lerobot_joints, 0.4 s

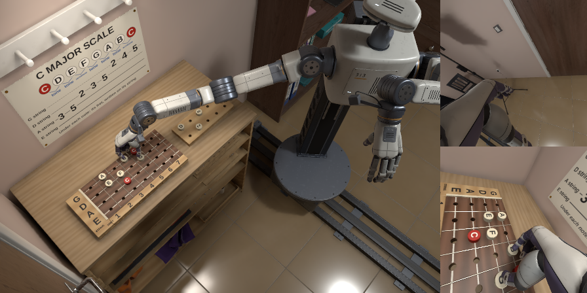R joints 22 66 30 37 32 -64 26, 357 -897 64, 20 11 -97, 16 -98 -8, 29, tips 15 16 124, 15 77 125, 6 43 74, -10 40 66, -21 39 59. L joints 124 0 -83 71 -95 96 -109, 533 -100 432, 0 0 -100, -100 0 0, 96, tips 15 12 123, 21 -106 124, 4 -106 125, -13 -107 122, -28 -104 102. Torso joints 694. Base. Camera 1078 -516 1400, -51 -2 -86, -5 100 1
{"right_j1.pos": 22.3, "right_j2.pos": 66.2, "right_j3.pos": 29.7, "right_j4.pos": 37.1, "right_j5.pos": 31.6, "right_j6.pos": -64.4, "right_j7.pos": 26.1, "right_grip.pos": 30, "right_thumb_x.pos": 15.0, "right_thumb_y.pos": 16.0, "right_thumb_z.pos": 124.0, "right_index_x.pos": 14.8, "right_index_y.pos": 76.6, "right_index_z.pos": 125.1, "right_middle_x.pos": 5.9, "right_middle_y.pos": 43.4, "right_middle_z.pos": 73.8, "right_ring_x.pos": -10.1, "right_ring_y.pos": 40.2, "right_ring_z.pos": 65.7, "right_little_x.pos": -21.1, "right_little_y.pos": 39.3, "right_little_z.pos": 59.5, "left_j1.pos": 124.0, "left_j2.pos": 0.1, "left_j3.pos": -82.8, "left_j4.pos": 71.4, "left_j5.pos": -95.2, "left_j6.pos": 95.9, "left_j7.pos": -109.1, "left_grip.pos": 100, "left_thumb_x.pos": 15.0, "left_thumb_y.pos": 12.0, "left_thumb_z.pos": 123.1, "left_index_x.pos": 21.1, "left_index_y.pos": -105.6, "left_index_z.pos": 124.2, "left_middle_x.pos": 4.0, "left_middle_y.pos": -106.2, "left_middle_z.pos": 125.3, "left_ring_x.pos": -12.6, "left_ring_y.pos": -106.9, "left_ring_z.pos": 121.5, "left_little_x.pos": -28.2, "left_little_y.pos": -104.4, "left_little_z.pos": 102.2, "t1.pos": 694.2, "forward.pos": 0.0, "left.pos": 0.0, "turn_left.pos": 0.0}

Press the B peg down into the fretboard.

{"right_j1.pos": 14.4, "right_j2.pos": 66.5, "right_j3.pos": 36.2, "right_j4.pos": 46.6, "right_j5.pos": 32.1, "right_j6.pos": -72.2, "right_j7.pos": 29.0, "right_grip.pos": 31, "right_thumb_x.pos": 15.1, "right_thumb_y.pos": 16.0, "right_thumb_z.pos": 124.0, "right_index_x.pos": 14.9, "right_index_y.pos": 79.2, "right_index_z.pos": 125.9, "right_middle_x.pos": 5.7, "right_middle_y.pos": 43.5, "right_middle_z.pos": 73.6, "right_ring_x.pos": -10.2, "right_ring_y.pos": 40.2, "right_ring_z.pos": 65.7, "right_little_x.pos": -21.5, "right_little_y.pos": 39.3, "right_little_z.pos": 58.8, "left_j1.pos": 124.2, "left_j2.pos": 0.5, "left_j3.pos": -82.6, "left_j4.pos": 72.0, "left_j5.pos": -95.0, "left_j6.pos": 96.0, "left_j7.pos": -108.9, "left_grip.pos": 100, "left_thumb_x.pos": 15.0, "left_thumb_y.pos": 12.0, "left_thumb_z.pos": 123.1, "left_index_x.pos": 21.1, "left_index_y.pos": -105.6, "left_index_z.pos": 124.2, "left_middle_x.pos": 4.0, "left_middle_y.pos": -106.2, "left_middle_z.pos": 125.3, "left_ring_x.pos": -12.6, "left_ring_y.pos": -106.9, "left_ring_z.pos": 121.5, "left_little_x.pos": -28.2, "left_little_y.pos": -104.4, "left_little_z.pos": 102.2, "t1.pos": 693.8, "forward.pos": -0.1, "left.pos": -0.1, "turn_left.pos": 0.0}
